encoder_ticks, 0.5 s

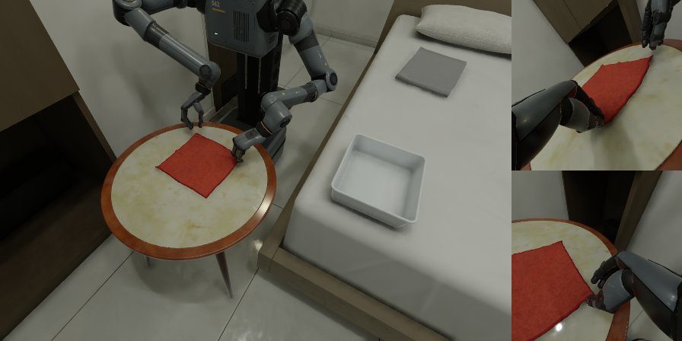R joints 88 32 -101 114 -133 85 -5, 437 8 600, 31 37 -88, 58 -80 -14, 21, tips 17 28 124, 25 65 125, 6 66 125, -14 68 121. L joints -15 38 -5 126 53 -55 -16, 468 242 578, 12 -19 -97, -81 54 -21, 0, tips 15 -42 124, 24 -49 124, 6 -51 125, -13 -47 121. Torso joints 403. Camera 1031 610 1285, -57 -29 -77, -49 87 3
3050,2415,902,3341,537,3014,1994,21,17,28,124,25,65,125,6,66,125,-14,68,121,1874,2476,1994,3477,2656,1422,1866,0,15,-42,124,24,-49,124,6,-51,125,-13,-47,121,403

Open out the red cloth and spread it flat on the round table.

3083,2448,919,3358,610,3006,1904,22,17,28,124,26,66,125,6,66,125,-15,66,121,1873,2476,1994,3478,2655,1422,1866,0,19,-66,115,23,-35,118,6,-44,122,-12,-47,120,403
